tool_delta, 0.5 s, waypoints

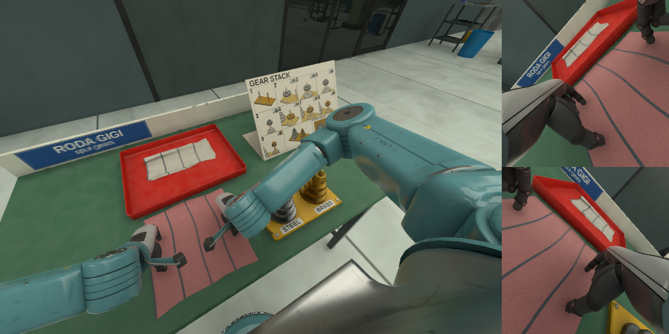R -66 508 255, 1 100 0, -45 1 89, 47, tips 15 4 125, 15 89 125, 6 43 74. L -239 507 164, 0 100 -1, 46 -1 -89, 47, tips 15 -4 125, 15 -89 125, 6 -43 75. Base. Camera 522, 0 73 68, 100 0 0

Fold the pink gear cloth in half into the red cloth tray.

R500500503500500500485t500510500i500488500m501500497 L500500506500500500499t500500500i500500500m500500500 B500500500
